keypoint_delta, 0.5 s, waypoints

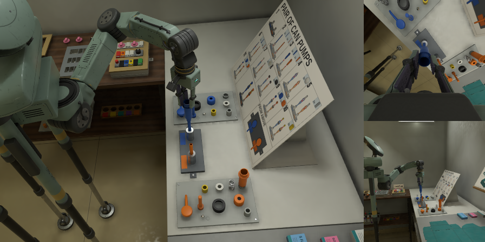R -37 824 781, 0 100 0, 79 0 -61, 26. Base. Camera 1053, -5 77 64, 100 7 0

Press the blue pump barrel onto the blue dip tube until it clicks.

R499509501513500491489500510
